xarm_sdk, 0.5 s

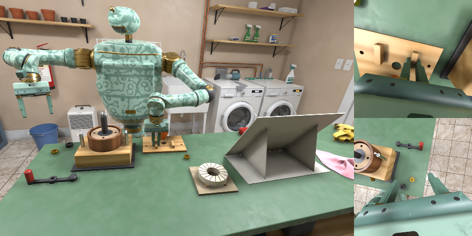R 434 -339 197, 44 22 -87, 44 -90 0, 76. L 422 135 28, 0 0 -100, 1 -100 0, 13. Base. Camera 1195 81 493, -90 18 -39, 17 98 6
right.set_servo_cartesian([434.2, -339.2, 196.8, -180.0, -29.4, 26.2])
right.set_gripper_position(585)
left.set_servo_cartesian([422.0, 134.8, 28.4, 180.0, -0.2, 0.4])
left.set_gripper_position(104)
base.move(0.0, 0.0, 0.0)

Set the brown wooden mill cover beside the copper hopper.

right.set_servo_cartesian([434.2, -339.3, 196.6, -180.0, -29.4, 26.2])
left.set_servo_cartesian([421.7, 134.4, 22.7, 180.1, -0.1, 0.4])
left.set_gripper_position(235)
base.move(0.1, 0.0, 0.0)
